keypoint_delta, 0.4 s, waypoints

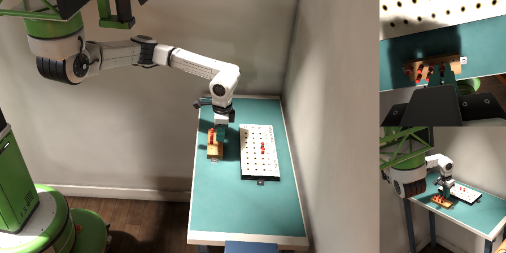R 104 883 1029, 0 100 0, -7 0 -100, 11. Base. Camera 1778, -1 63 78, 100 1 0

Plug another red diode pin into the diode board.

R558479474499501489500501510 B500500500
